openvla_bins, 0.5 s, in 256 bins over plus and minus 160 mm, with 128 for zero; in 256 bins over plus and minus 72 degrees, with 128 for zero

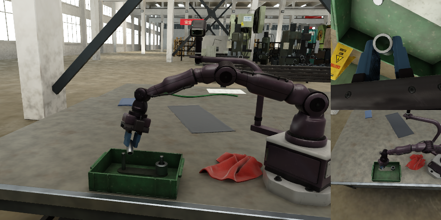R -127 121 977, -25 97 7, 88 19 43, 22. Camera 1259, 2 -97 -24

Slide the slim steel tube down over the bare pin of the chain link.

118 120 137 179 90 146 0
